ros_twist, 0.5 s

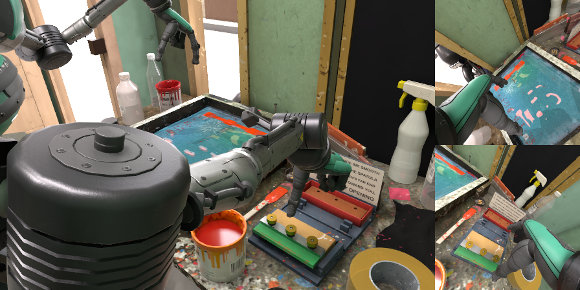R 568 -126 174, -5 7 -100, 89 46 -1, 96, tips 15 -12 123, 23 106 124, 6 106 125, -10 41 65, -21 39 59. L 437 382 324, -25 -13 -96, -92 -28 28, 96, tips 15 12 123, 24 -106 124, 6 -107 126, -10 -40 66, -22 -39 59. Base. Camera 277 -567 597, 22 83 -51, 95 -30 -7

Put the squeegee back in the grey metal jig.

right_twist: {linear: {x: 0.000, y: 0.000, z: 0.012}, angular: {x: 0.00, y: 0.00, z: 0.00}}
right_gripper: {position: 0.096}
right_thumb: {thumb_x: 0.000, thumb_y: 0.000, thumb_z: 0.000}
right_index: {index_x: 0.000, index_y: 0.000, index_z: 0.000}
right_middle: {middle_x: 0.000, middle_y: 0.000, middle_z: 0.000}
right_ring: {ring_x: 0.000, ring_y: -0.002, ring_z: 0.001}
right_little: {little_x: 0.000, little_y: 0.000, little_z: 0.000}
left_twist: {linear: {x: -0.002, y: 0.002, z: 0.000}, angular: {x: 0.00, y: 0.00, z: 0.00}}
left_gripper: {position: 0.096}
left_thumb: {thumb_x: 0.000, thumb_y: 0.000, thumb_z: 0.000}
left_index: {index_x: 0.000, index_y: 0.000, index_z: 0.000}
left_middle: {middle_x: 0.000, middle_y: 0.000, middle_z: 0.000}
left_ring: {ring_x: 0.000, ring_y: 0.000, ring_z: 0.000}
left_little: {little_x: 0.000, little_y: 0.000, little_z: 0.000}
cmd_vel: {linear: {x: 0.000, y: 0.000}, angular: {z: 0.000}}
